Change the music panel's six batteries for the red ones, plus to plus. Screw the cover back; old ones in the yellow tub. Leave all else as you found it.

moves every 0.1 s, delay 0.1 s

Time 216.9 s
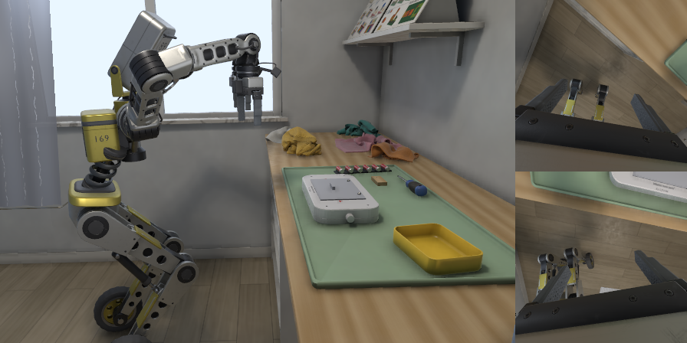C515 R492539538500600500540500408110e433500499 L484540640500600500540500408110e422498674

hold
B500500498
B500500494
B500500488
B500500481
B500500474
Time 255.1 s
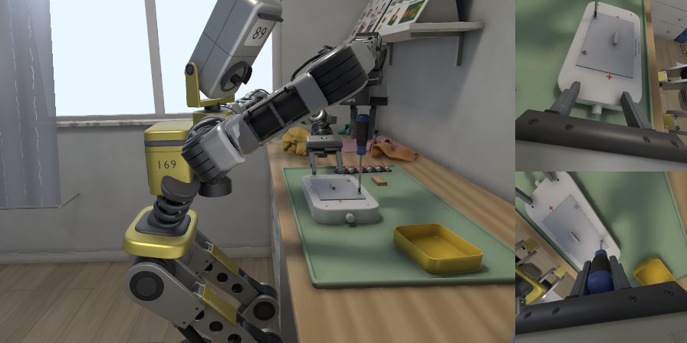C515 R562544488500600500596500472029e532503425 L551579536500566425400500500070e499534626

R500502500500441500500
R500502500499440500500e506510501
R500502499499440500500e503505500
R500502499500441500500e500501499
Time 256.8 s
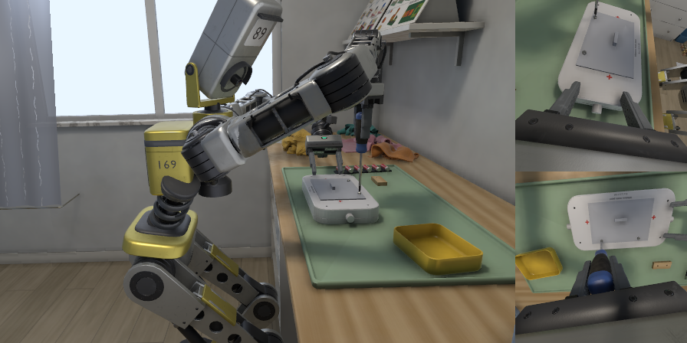C515 R562543488500600500494500600029e534506424 L551579536500566425400500500070e499534626

R501500501500558500500e493488502
R501500502500558500500
R501500501500558500500e492487503
R501501501500558500500
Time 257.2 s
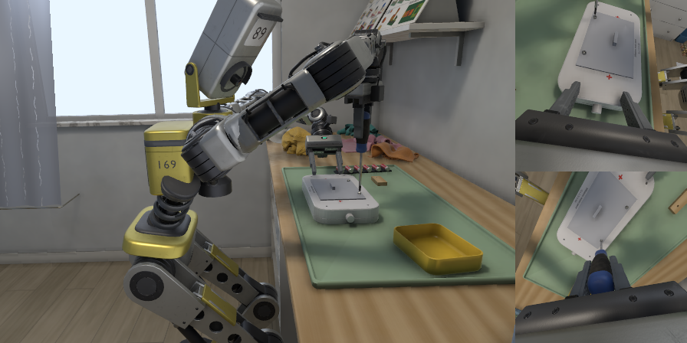C515 R562543488500600500572500569029e531501425 L551579536500566425400500500070e499534626

R501500501500558500500e491487504
R501500500500558501500
R502499500500558501500e490486505
R502500500500558500500
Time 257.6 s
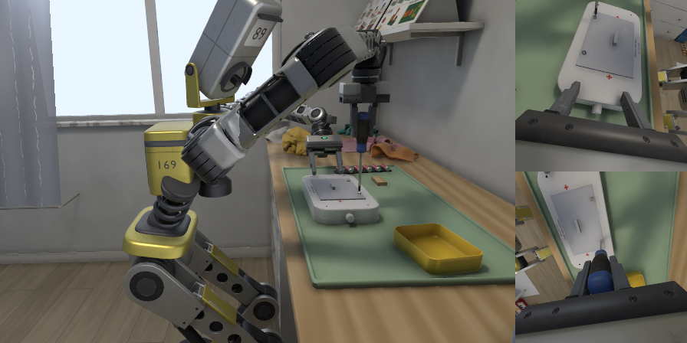C515 R562543488499600500598501478029e526494427 L551579536500566425400500500070e499534626

R501500500499558500500e489486506
R501501500500558500500
R501500500500558500500e489486507
R501500499500558500500
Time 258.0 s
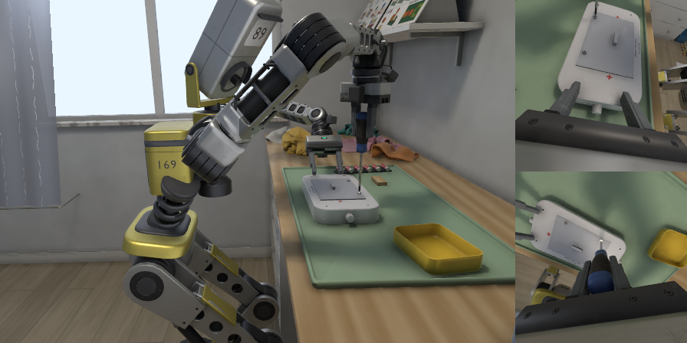C515 R562543488500600500556500417029e523490428 L551579536500566425400500500070e499534626

R501500499500558500500e494494504
R501500499500558500500e500501500
R501500500500558500500e502503498
R500500500500558500500e501501498
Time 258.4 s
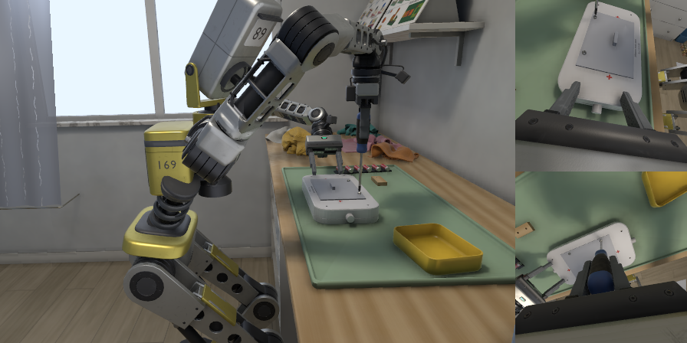C515 R563542488500600500472500404029e520487430 L551579536500566425400500500070e499534626

R500501499500558501500e499499500
R500501499500558500500e499500499
R500502500500554500500e500500499
R500504500500534500500e502502498
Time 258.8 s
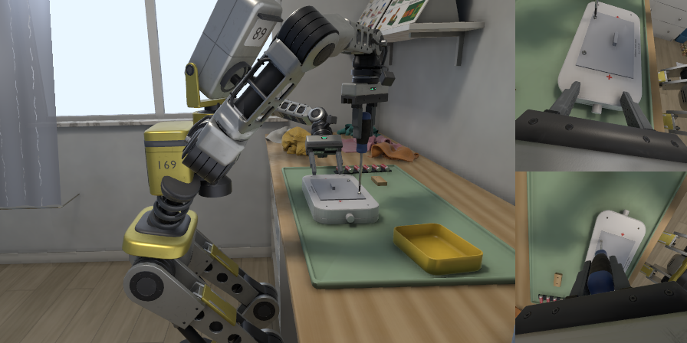C515 R562543487500600500409500459029e520487429 L551579536500566425400500500070e499534626

R501506500500509500500e505506496
R501504500500478500500e509510494
R501502501500454500500e511513494
R501502501500443501500
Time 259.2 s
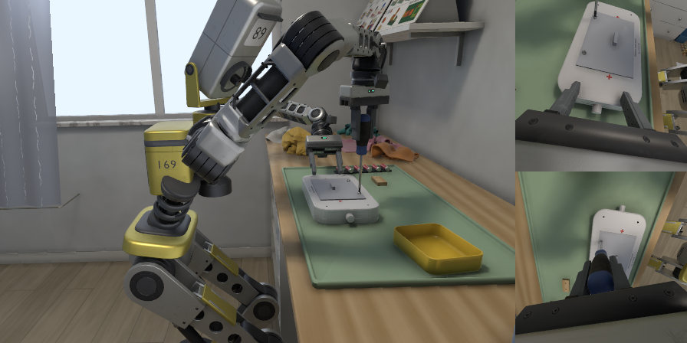C515 R562544487500600500410500455029e522490428 L551579536500566425400500500070e499534626

R502502501500441501500e512515494
R501502500500441501500
R501502500500441501500e507510497
R501502501500440501500
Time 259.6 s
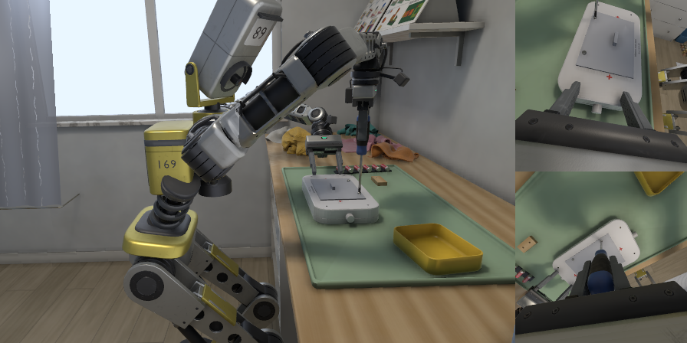C515 R563544488500600500476500403029e527496426 L551579536500566425400500500070e499533626

R500502501500440500500e508511498
R500502501500441500500
R500502500500441501500e508512498
R500502500500441501500
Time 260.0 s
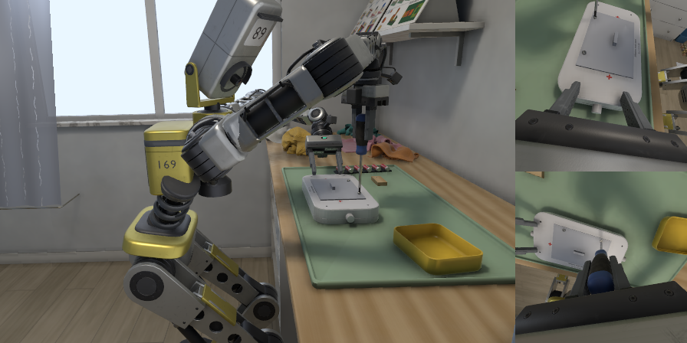C515 R562544488501600500559500419029e530500425 L551579536500566425400500500070e499534626

R500502500500441501500
R500502500499440500500e507512500
R500502500499440500500
R500502500499441500500e506510500
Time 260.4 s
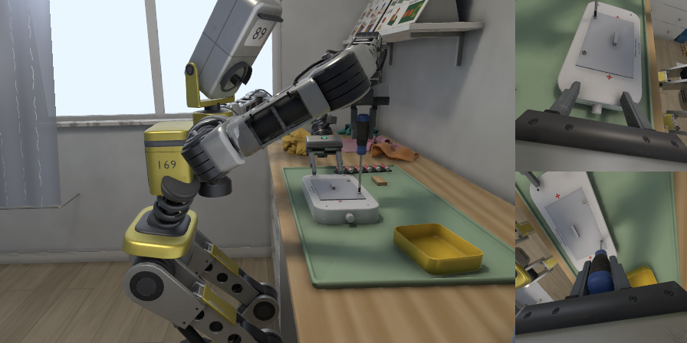C515 R562544488500600500600500493029e533505424 L551579536500566425400500500070e499534626

R500502500499441500500
R500502499500441500500e501502500
R500502499500440500500
R500502499500440500500e499499499
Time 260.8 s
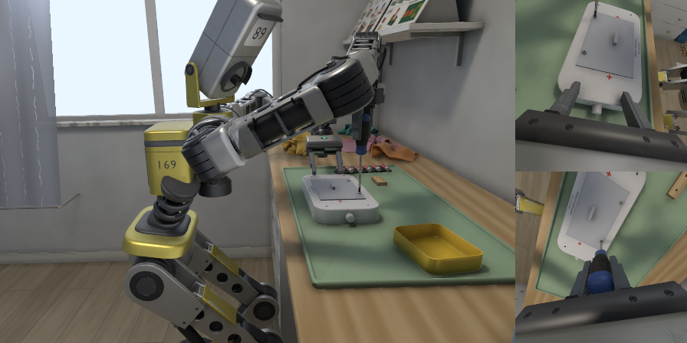C515 R562544488500600501570499572029e535509424 L551579536500566425400500500070e499534626

R501502499499441500500e499498500
R501502499499441500500e499497500
R501502499500445500500e500499500
R501502499500466500500
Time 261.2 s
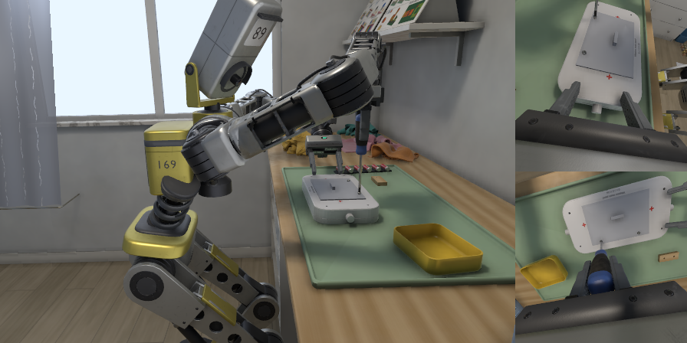C515 R562544488500600500489500599029e535508424 L551579536500566425400500500070e499534626

R501502500500488500500
hold
hold
R500499500499500500500
R500496500499504500500
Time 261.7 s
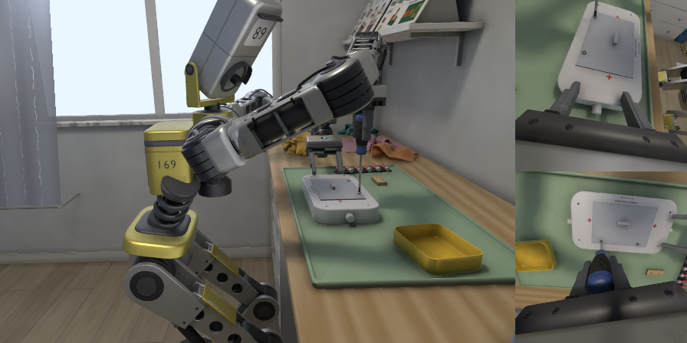C515 R562544488500600500470500595029e535508424 L551579536500566425400500500070e499534626

R501495500500524500500
R501497501500546500500e494489502
R501500502500556500500
R501500502499558500500e493487502
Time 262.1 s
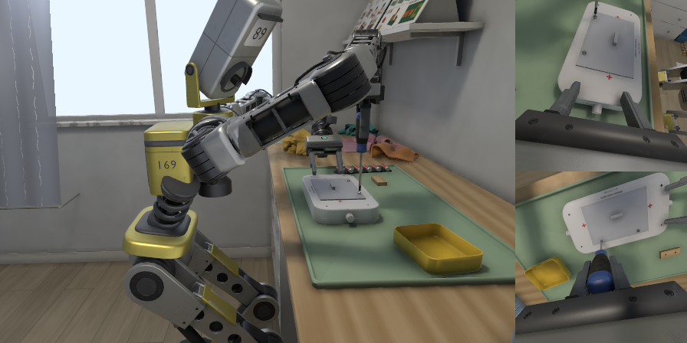C515 R562542488500600500526500597029e533505424 L551579536500566425400500500070e499534626

R501500501500558501500
R501500501500558500500e492487502
R501500500500558500500
R501500501500558500500e491486504
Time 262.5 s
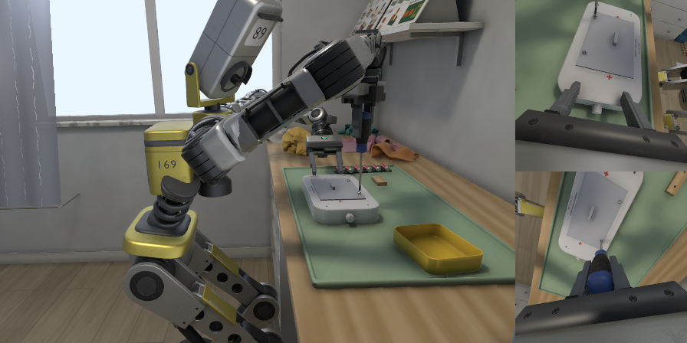C515 R562542488500600500585500552029e530501425 L551579536500566425400500500070e499534626

R502500500500558500500
R502500500500558500500e491487505
R501500500500558501500
R501500500500558501500e490486506
